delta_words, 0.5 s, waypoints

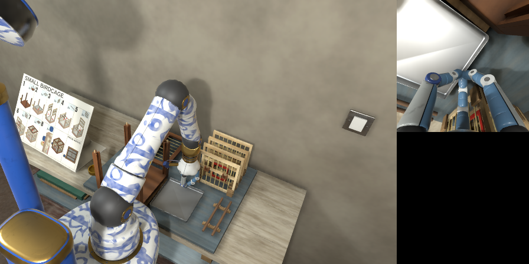R 51 1071 934, 0 100 0, 41 0 91, 0, tips 0 -9 145, 4 4 145, -6 4 145. Base. Camera 1107, 6 64 76, 100 -9 0

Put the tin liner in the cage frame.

R left 1 up 22 near 2 open 48t500532475i465478459m536478459 B500500500
